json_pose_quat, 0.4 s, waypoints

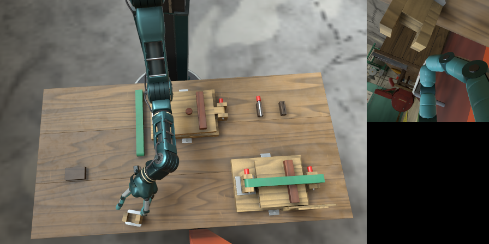R 709 7 103, 70 -5 -71, 8 100 0, 51, tips 0 -88 152, 6 3 150, -6 4 150. Base. Camera 715 165 1221, -30 -3 -95, -8 100 -1
{"arm": {"position": [0.709, 0.007, 0.103], "rotation": [0.382, 0.037, 0.923, -0.014], "gripper": 0.051, "thumb": [0.000, -0.088, 0.152], "index": [0.006, 0.003, 0.150], "middle": [-0.006, 0.004, 0.150]}, "base": [0.000, 0.000, 0.000]}

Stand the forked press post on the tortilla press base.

{"arm": {"position": [0.738, 0.005, 0.043], "rotation": [0.382, 0.041, 0.923, -0.016], "gripper": 0.036, "thumb": [0.000, -0.088, 0.151], "index": [0.001, 0.001, 0.147], "middle": [-0.001, 0.001, 0.147]}}
